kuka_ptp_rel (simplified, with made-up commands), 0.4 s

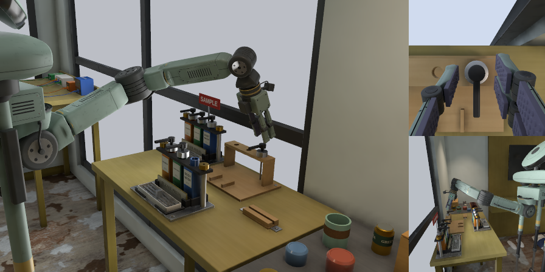R joints 1 110 82 72 93 91 -58, 771 -398 168, 38 -11 -92, -26 -96 0, 40. Torso joints 561. Camera -271 -987 545, 75 59 -32, 62 -78 2

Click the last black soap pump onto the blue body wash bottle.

PTP_REL {A1 -0.36, A2 -0.74, A3 0.44, A4 0.99, A5 0.46, A6 -0.69, A7 -0.60}
